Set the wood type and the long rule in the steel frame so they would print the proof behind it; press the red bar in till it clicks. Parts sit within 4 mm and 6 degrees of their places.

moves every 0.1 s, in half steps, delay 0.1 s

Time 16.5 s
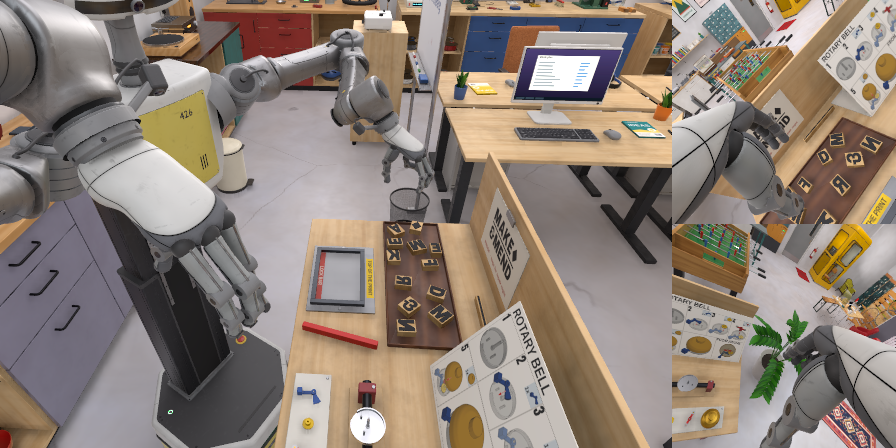C538 R470573318500600500585500447104t509490633i525612635m507613635r489613631e379569309 L544647472500600500408500539072t511493634i526405636m506405635r489457571e505585569

L487594555500494500500
L489596557500494500500
L488596558500494500500
L488594558500494500500e480520518
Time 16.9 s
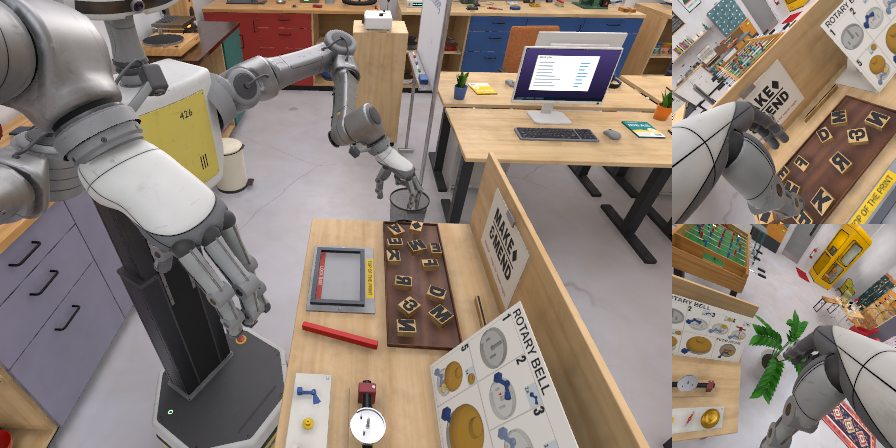C538 R470573318500600500585500447104t509490633i525612635m507613635r489613631e379569309 L541668484500600500406500535072t511493634i526405636m506405635r489457571e498589575

L488596558500494500500
L489590552500494500500
L489584549500494500500
L491566541500494500500
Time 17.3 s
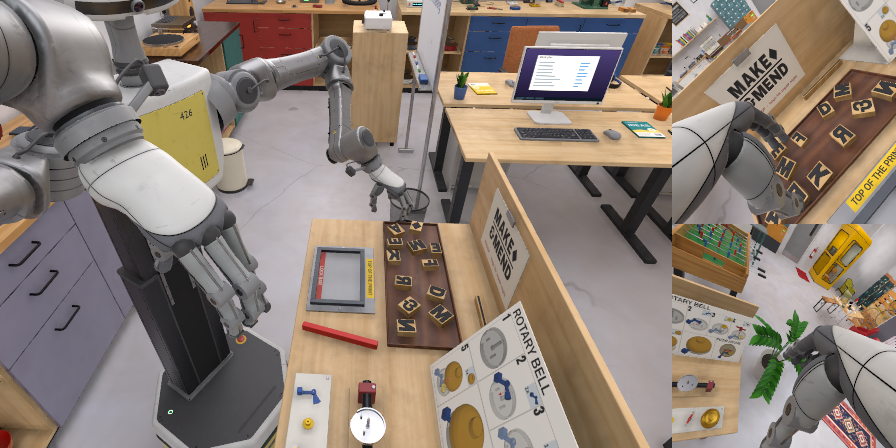C538 R470573318500600500585500447104t509490633i525612635m507613635r489613631e379569309 L540685493500600500405500531072t511493634i526405636m506405635r489457571e494595579

L493542526
L496520514
L497506505
hold
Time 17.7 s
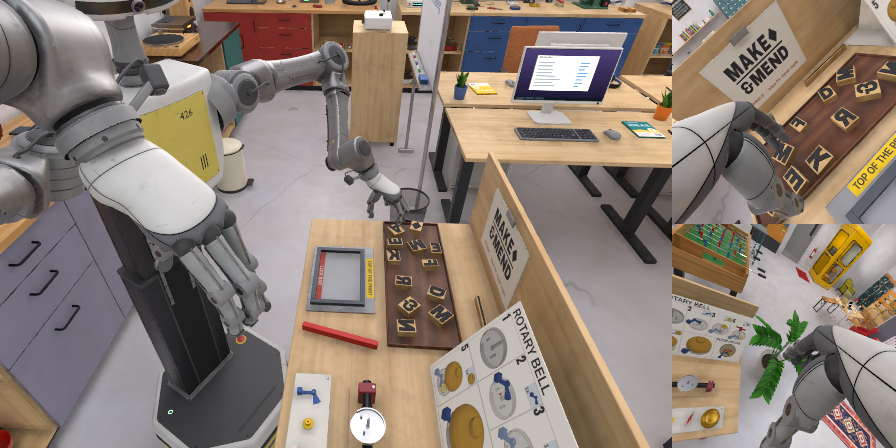C538 R470573318500600500585500447104t509490633i525612635m507613635r489613631e379569309 L539692497499600500404499529072t511493634i526405636m506405635r489457571e492598580

hold
hold
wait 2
L497496501
hold
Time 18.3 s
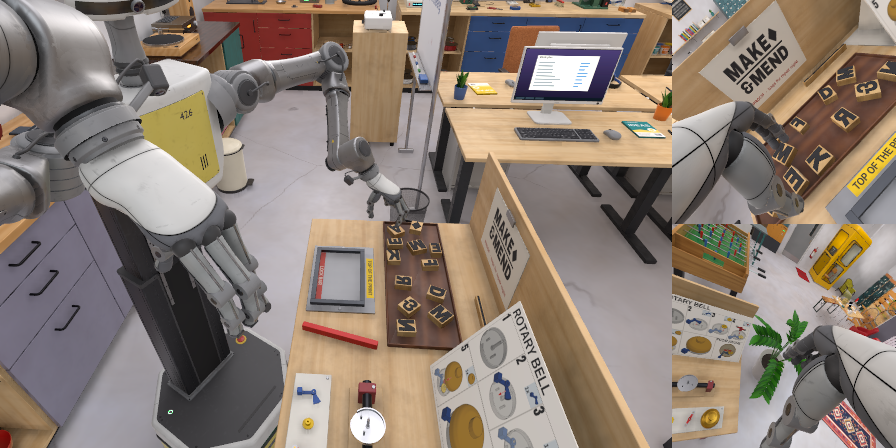C538 R470573318500600500585500447104t509490633i525612635m507613635r489613631e379569309 L539691497499600500404499529072t511493634i526405636m506405635r489457571e492598580

hold
L499498502
L508504502501508498500
L520514505501522498500
L542528507500542500500
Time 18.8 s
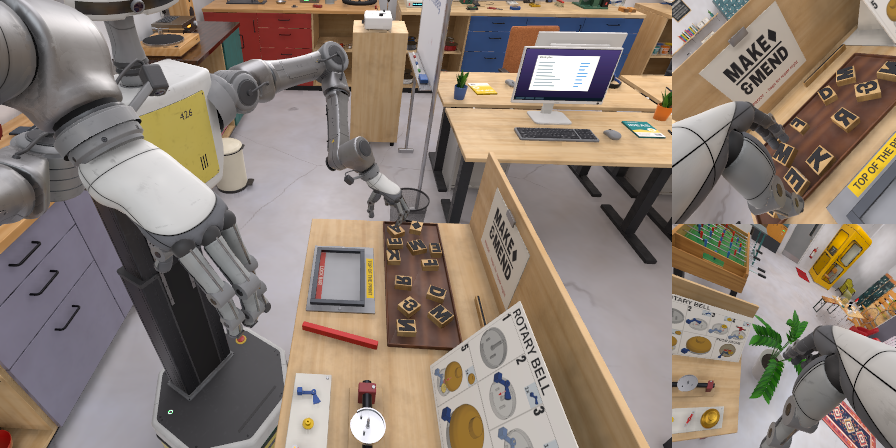C538 R470573318500600500585500447104t509490633i525612635m507613635r489613631e379569309 L540692497500600501406500534072t511493634i526405636m506405635r489457571e493598580

L562540510499558502500
L573548511497568501500
L575550511498572499500
L566542507498564499500
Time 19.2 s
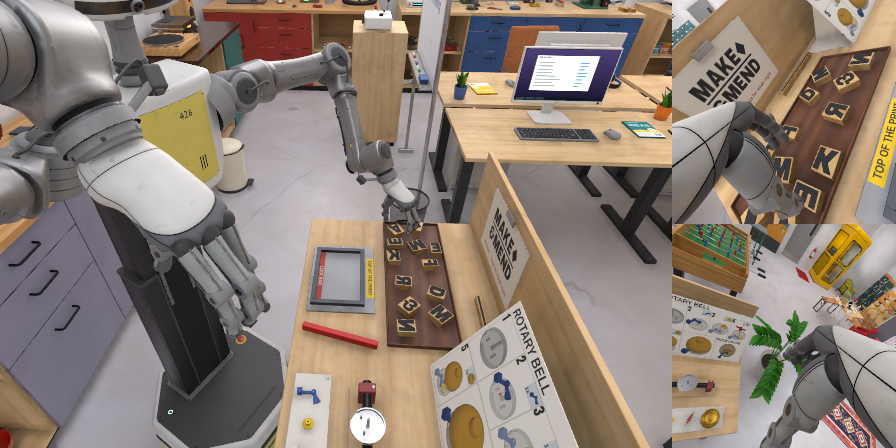C538 R470573318500600500585500447104t509490633i525612635m507613635r489613631e379569309 L554702499499600500429499571072t511493634i526405635m506405635r489457571e499599575

L557530507499550497500
L548524506499542497500e567480424
L537520508501536498500e550498437
L521518508502526501500e536510452
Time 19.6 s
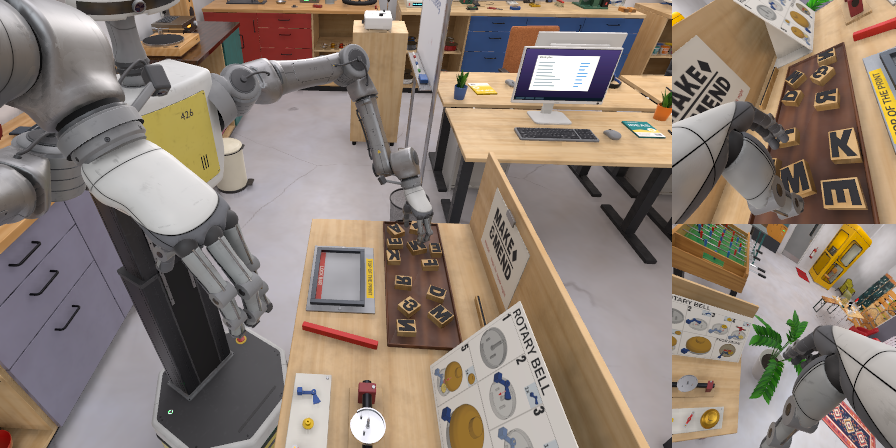C538 R470574318500600500585500447104t509490633i525612635m507613635r489613631e379569309 L566709501501600500460501592072t511493634i526405636m506405635r489457571e512595561

L509514505500514500500
L502506501
hold
hold
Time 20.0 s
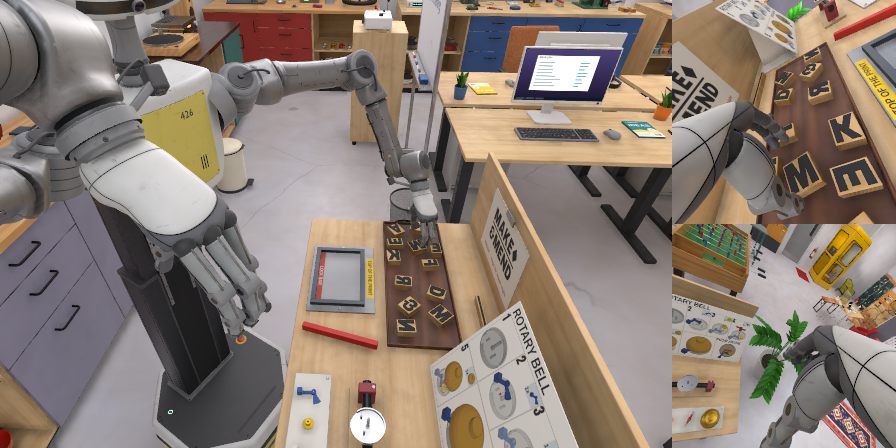C538 R470573319500600500585500447104t509490633i525612635m507613635r489613631e379569309 L569711502500600500469500595072t511493634i526405636m506405635r489457571e514597558

hold
hold
hold
L496500500
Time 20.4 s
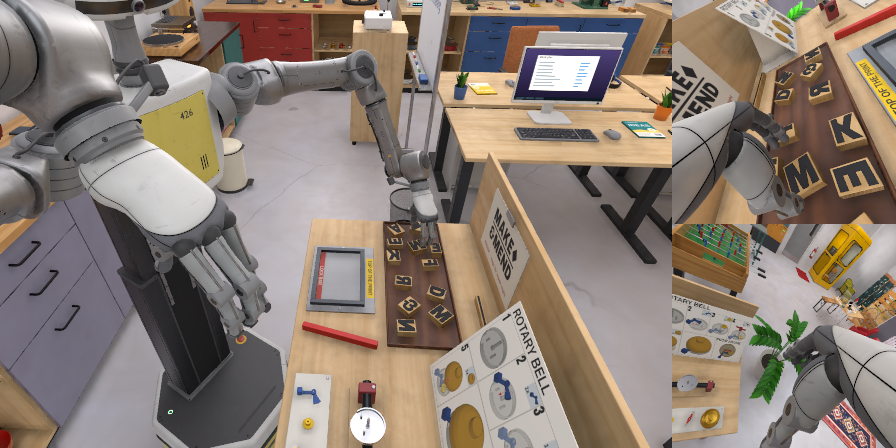C538 R470573318500600500585500447104t509490633i525612635m507613635r489613631e379569309 L569712501500600500469500595072t511493634i526405636m506405635r489457571e514597558

hold
hold
L498508499m500501500
L499518497t501496500i500504500m500504500
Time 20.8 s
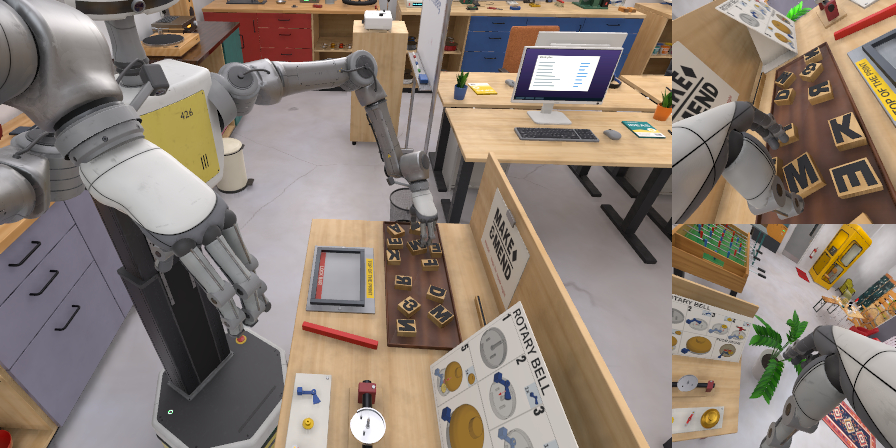C538 R470573318500600500585500447104t509490633i525612635m507613635r489613631e379569309 L569712501501600500469500595072t511493634i526405636m506405635r489457571e514598558

L499530497i500505500m500505500
L500538500t501496500i500505500m500505500
L499534502t501496500i500505500m500505500
L497524501500500500500t501496500i500505500m500505500
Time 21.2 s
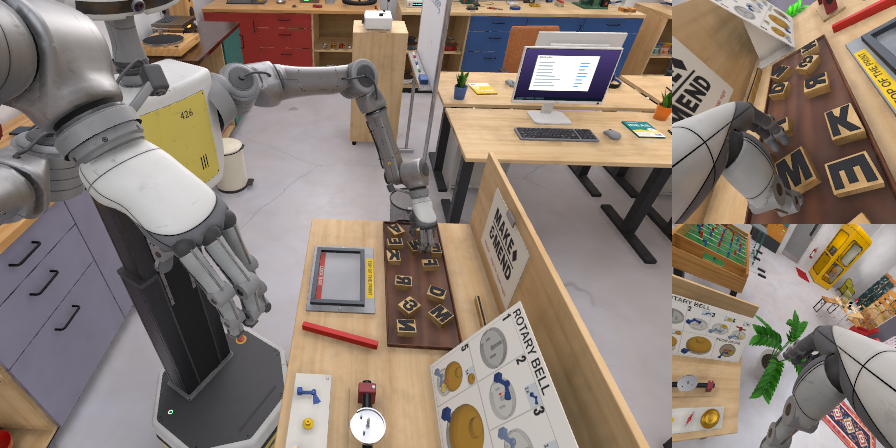C538 R470573318500600500585500447104t509490633i525612635m507613635r489613631e379569309 L569720501500600500469500595059t512488634i526412636m506413635r489457571e515604555

L496512500t501496500i500505500m500505500
Lt501496500i500505500m501505500
Lt501496500i500505500m501505500
Lt501496500i500505500m500505500
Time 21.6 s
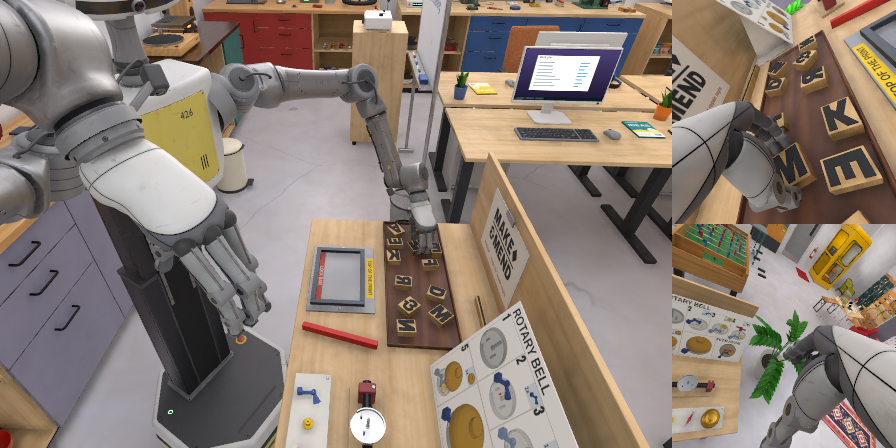C538 R470573318500600500585500447104t509490633i525612635m507613635r489613631e379569309 L569722501500600500469500595049t513483634i526418636m507418635r489457571e515606555

Lt501496500i500505500m500502500
Lt500499500i500501500
Lt500493499i500502499m500503499r500500499
Lt501488498i499505499m500506498r500500497
L497494501t501485498i499507499m500507498
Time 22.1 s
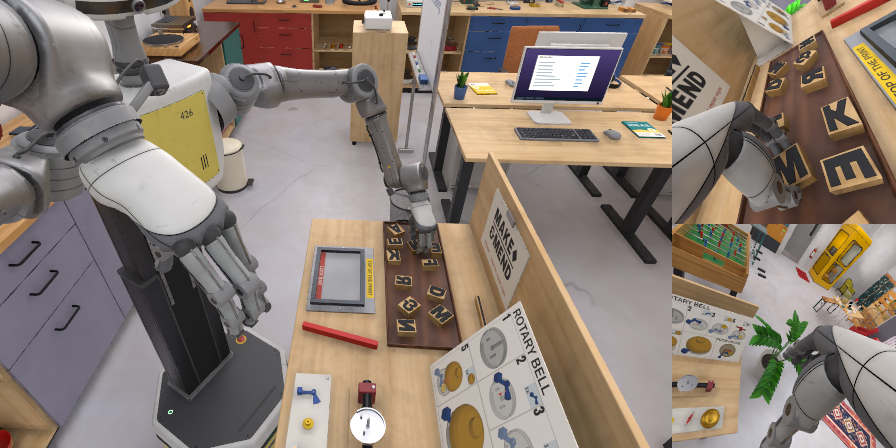C538 R470573318500600500585500447104t509490633i525612635m507613635r489613631e379569309 L569722501500600500469500595047t513482634i526420635m507420635r489457570e515606555

L497490501t501486498r500500497
L498480499t501485498i499508499m499508498r500500497
L495466497t501485498r500500497
L484448488500492500500t501485498r500499497
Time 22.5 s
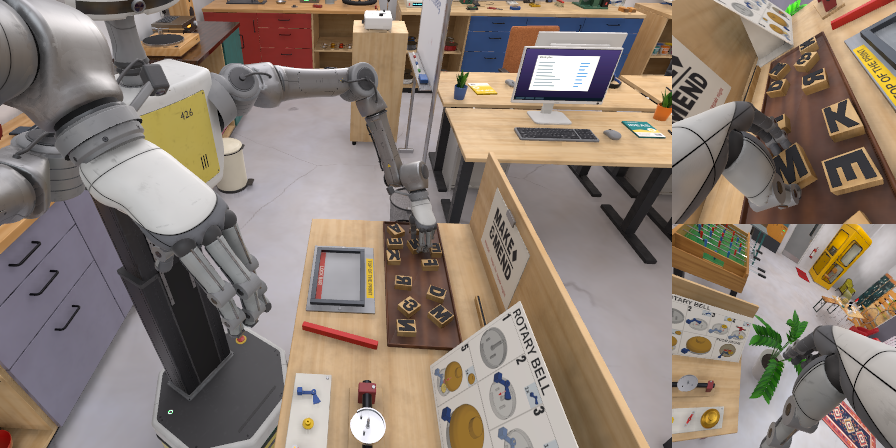C538 R470573318500600500585500447104t509490633i525612635m507613635r489613631e379569309 L569718501500600500469500595046t513482634i525420635m507420635r489457566e515602556

L469438474500482500500t501485498r500499497
L447456456500472500500t501485498r500499497
L431482444499462502500t501485498r500499497
L422496436500456500500t500485498e450572547
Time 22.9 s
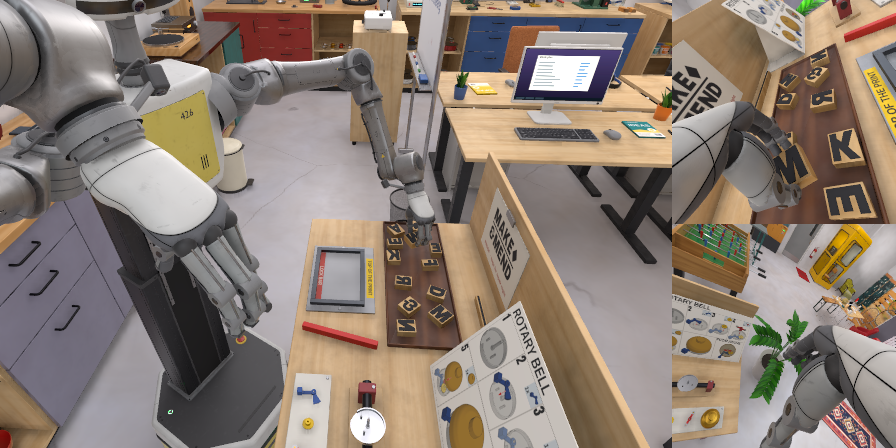C538 R470573318500600500585500447104t509490633i525612635m507613635r489613631e379569309 L559709492500600500451500587046t513482634i525420635m506420635r489455562e507601566

L418498431500452500500t500485498i500507499r500499498
L416498426500450500500t500485498r500499499
L416498423500448500500t500485498r500499499
L414498422499448497500t500485498
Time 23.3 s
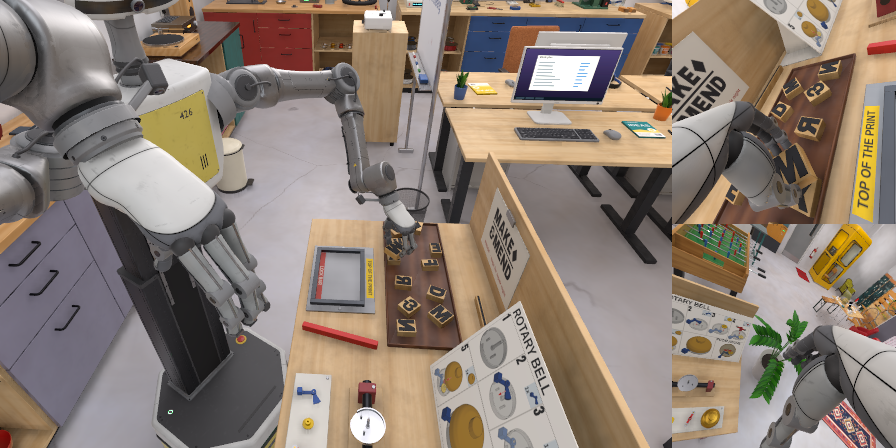C538 R470573318500600500585500447104t509490633i525612635m507613635r489613631e379569309 L542709477499600500422499563046t513482634i526420636m507420635r489454560e501618569

L413500424501448498500t500485498e495608450
L413500424500448500500t500485498e499614429
L411500423500450500500t500485498e496620411
L415504427503452499500t500485498e487620398
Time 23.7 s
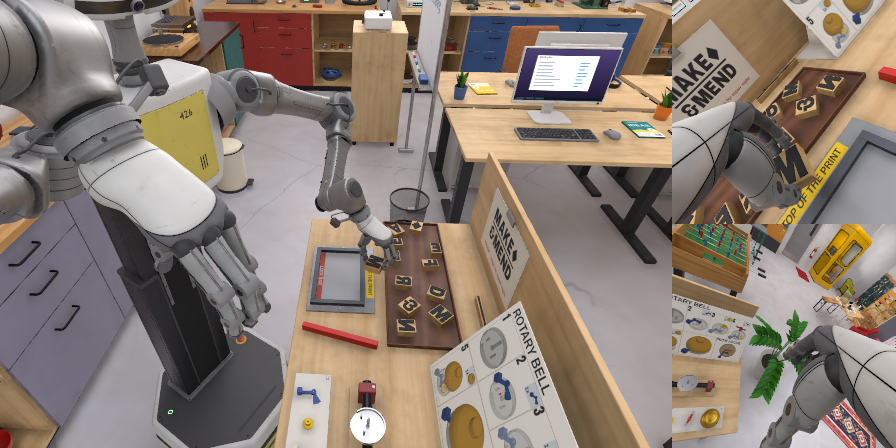C538 R470573318500600500585500447104t509490633i525612635m507613635r489613631e379569309 L526709463500600499406500533046t513482634i526420636m507420635r489454560e499642556

L424510433503456499500t500485498e480610394
L442518448502470501500t500485498
L467526473502486501500t500485498
L486522492t500485498
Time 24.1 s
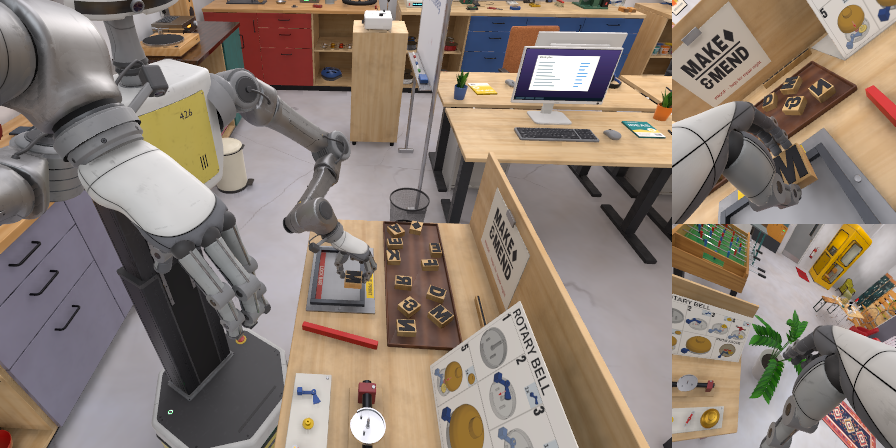C538 R470574318500600500585500447104t509490633i525612635m507613635r489613631e379569309 L512712450500600500400500505046t513482634i526420636m507420635r489454560e494659540

Lt500485498
L499502502500500500500t500485498
Lt500485498
Lt500485498
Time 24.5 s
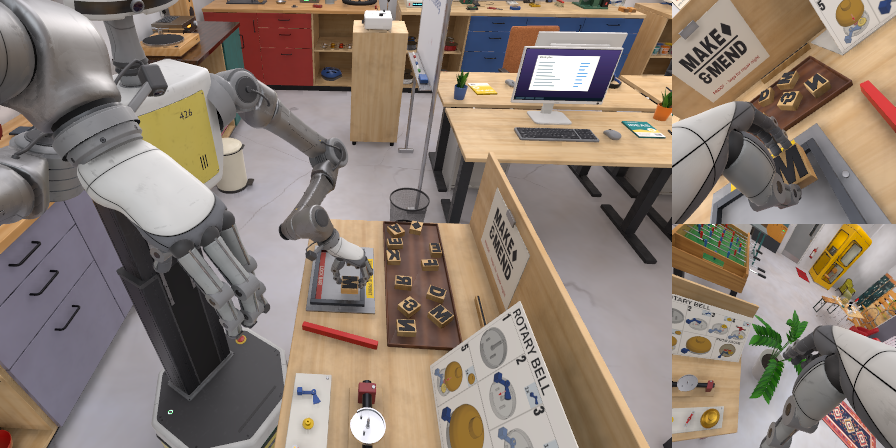C538 R470573318500600500585500447104t509490633i525612635m507613635r489613631e379569309 L512714450500600500400500505046t513482634i526420636m507420635r489454560e493660540

Lt499485498
L499498502t499485498
L501498503t499485498
Lt499485498
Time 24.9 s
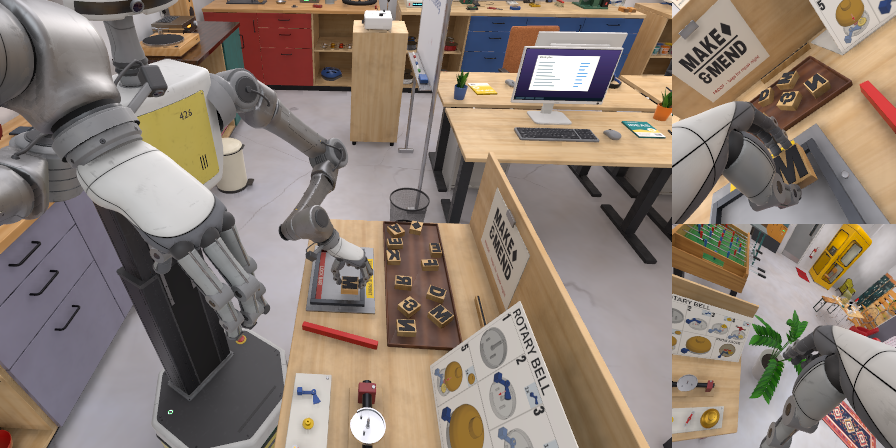C538 R470574318500600500585500447104t509490633i525612635m507613635r489613631e379569309 L512714450500600500400500505046t513482634i526420636m507420635r489454560e493660540

L501498503t499485498
Lt499485498
Lt499485498m500507499
L499500502t499485498
L499508502t499485497
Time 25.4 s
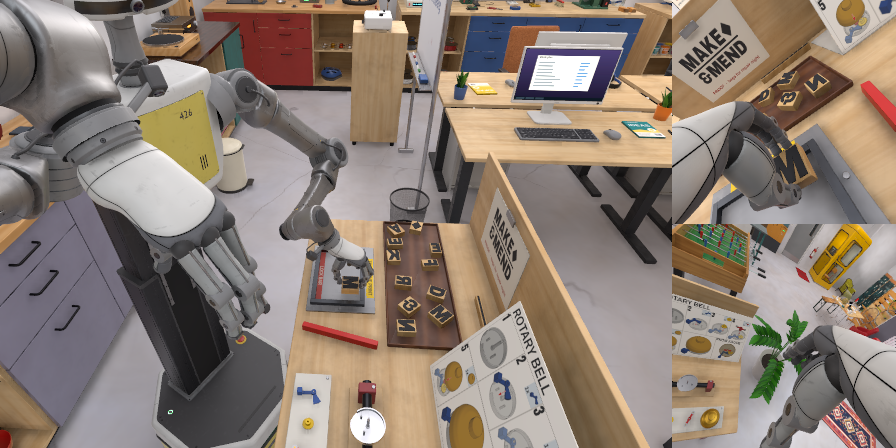C538 R470573318500600500585500447104t509490633i525612635m507613635r489613631e379569309 L512714450500600500400500505046t513482634i526420636m507420636r489454560e493660540

L499518502500498500500t499485498m500507498
L499524502t499485498
L500526500501498503500t499485498
L500524500t499485498
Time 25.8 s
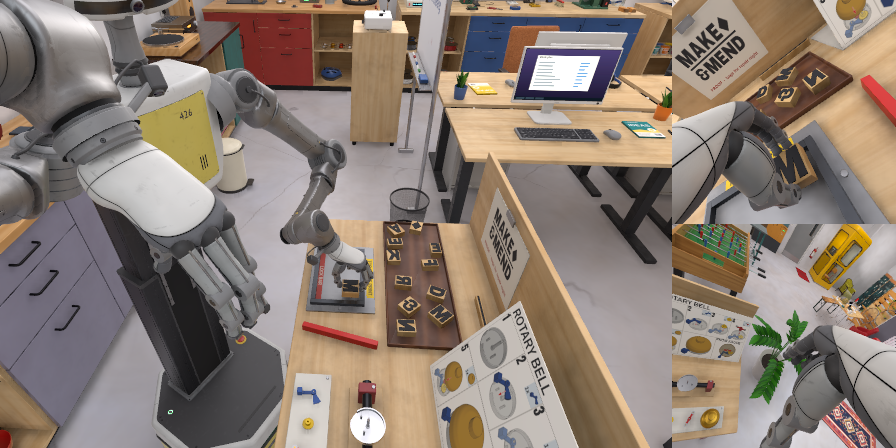C538 R470573318500600500585500447104t509490633i525612635m507613635r489613631e379569309 L512719450499600500400499503046t513482634i526420636m507420636r489454560e492662539

L501518498t499485498e504500493
L502508497t499485498
L503502495t499485497
Lt499484497
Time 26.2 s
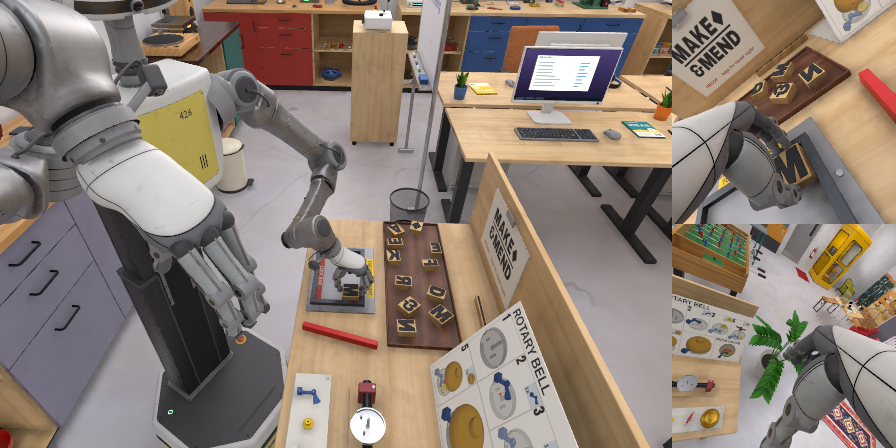C538 R470573318500600500585500447104t509490633i525612635m507613635r489613631e379569309 L513721448499600500400499503046t513483634i526421635m507421635r489454560e492662538

Lt499484497
Lt499484498
Lt499484498
Lt499489498i499505499m500504499
L500500500t500497500i500501500m500501500
L499498502t500501500i500499500m500499500
L499496502
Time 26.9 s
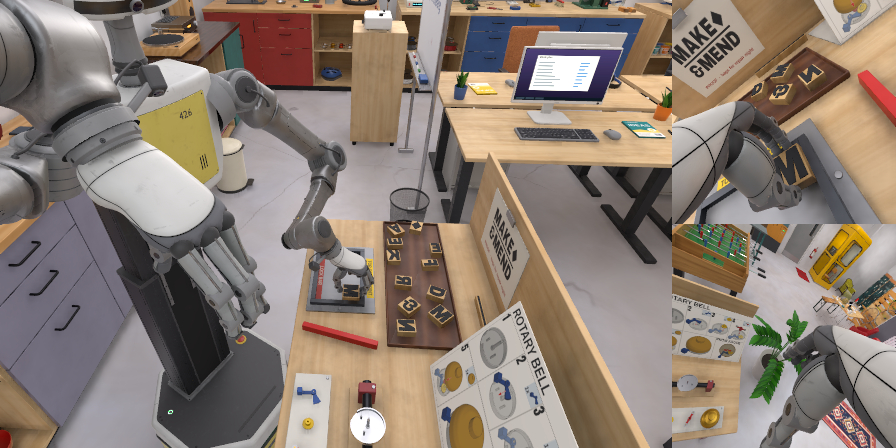C538 R470574318500600500585500447104t509490633i525612635m507613635r489613631e379569309 L513721448499600500400499503048t513484634i526421635m507420635r489454560e493662537

L496494502i500499500m500499500
L495488501t500501500i500499500m500499500
L495482501t500503500i500496500m500496500
L496476502t499506500i500492500m500492500r500501504
